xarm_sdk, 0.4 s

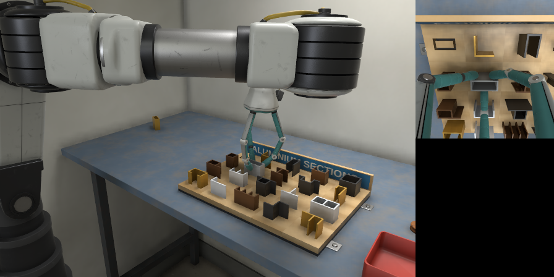R 510 -252 846, -6 1 -100, -46 -89 2, 28, tips 0 -20 197, 15 7 197, -22 12 199. Base. Camera -139 -729 1217, 66 67 -35, 71 -71 -2
arm.set_servo_cartesian([510.2, -252.0, 846.0, 178.8, 3.2, -27.6])
arm.set_gripper_position(138)
arm.move_thumb(0.0, -20.2, 197.3)
arm.move_index(15.4, 6.8, 196.9)
arm.move_middle(-21.9, 11.6, 199.5)
base.move(0.0, 0.0, 0.0)

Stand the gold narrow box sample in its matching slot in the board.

arm.set_servo_cartesian([510.2, -251.9, 864.9, 179.4, 2.2, -27.6])
arm.set_gripper_position(178)
arm.move_thumb(0.0, -24.2, 198.5)
arm.move_index(21.1, 11.7, 198.7)
arm.move_middle(-22.8, 12.0, 199.7)
